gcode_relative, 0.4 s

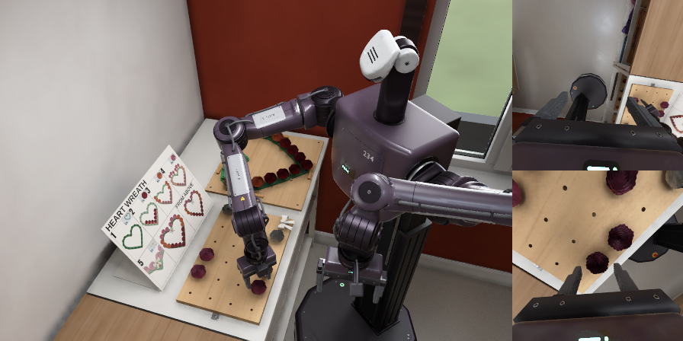R 429 -59 60, 0 0 -100, -100 5 0, 60. L 371 258 384, 0 0 -100, 72 -70 0, 110. Base. Camera 768 614 1213, -34 -65 -67, -87 50 -4

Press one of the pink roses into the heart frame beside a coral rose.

T1 G91 G1 X0.6 Y-0.1 Z-11.6
